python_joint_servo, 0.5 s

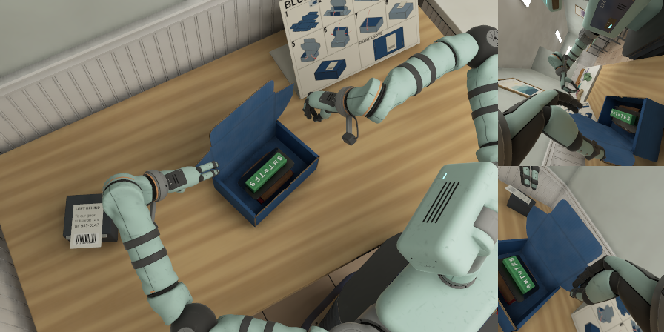R joints 100 67 -65 126 94 -95 101, 498 -112 254, 12 1 -99, 97 20 12, 0, tips 13 34 104, 17 48 106, 4 42 105. L joints 75 52 -28 67 162 -114 -46, 572 182 256, 14 -45 -88, 41 84 -37, 71, tips 13 3 105, 18 -81 105, 4 -81 106. Torso joints 196. Base. Camera 163 402 1323, 30 -27 -91, -70 -71 -2
right.servo_j([1.746, 1.175, -1.134, 2.191, 1.646, -1.658, 1.764])
right.gripper.move(0.000)
right.move_thumb(0.013, 0.034, 0.104)
right.move_index(0.017, 0.048, 0.106)
right.move_middle(0.004, 0.042, 0.105)
left.servo_j([1.300, 0.911, -0.489, 1.162, 2.833, -1.986, -0.811])
left.gripper.move(0.071)
left.move_thumb(0.013, 0.003, 0.105)
left.move_index(0.018, -0.081, 0.105)
left.move_middle(0.004, -0.081, 0.106)
torso.move(0.196)
base.move(0.000, 0.000, 0.000)

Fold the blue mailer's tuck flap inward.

right.servo_j([2.032, 0.803, -1.217, 1.742, 1.731, -1.876, 1.973])
right.move_thumb(0.016, 0.057, 0.094)
right.move_index(0.016, 0.031, 0.098)
right.move_middle(0.004, 0.034, 0.101)
left.servo_j([1.371, 0.790, -0.425, 0.976, 2.772, -2.106, -0.789])
left.move_index(0.018, -0.081, 0.106)
